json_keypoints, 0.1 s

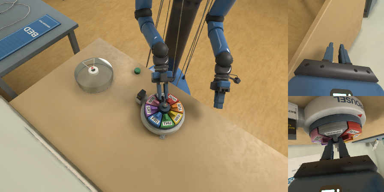R 512 55 897, 69 37 -63, -47 88 1, 21. L 455 325 890, 77 22 -60, 57 19 80, 21. Base. Camera 1006 78 1677, -51 -12 -85, -34 94 7
{"right": {"points": [429.8, 10.9, 972.0, 521.6, 37.0, 896.5, 502.5, 73.2, 896.8]}, "left": {"points": [363.3, 298.0, 962.2, 466.9, 328.8, 906.1, 443.5, 321.1, 873.6]}, "base": [0.0, 0.0, 0.000]}

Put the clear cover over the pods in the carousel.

{"right": {"points": [426.4, -1.1, 985.2, 519.0, 23.9, 910.3, 500.2, 60.3, 910.3]}, "left": {"points": [363.2, 298.1, 962.3, 466.8, 328.8, 906.2, 443.4, 321.2, 873.6]}, "base": [0.1, 0.0, 0.000]}
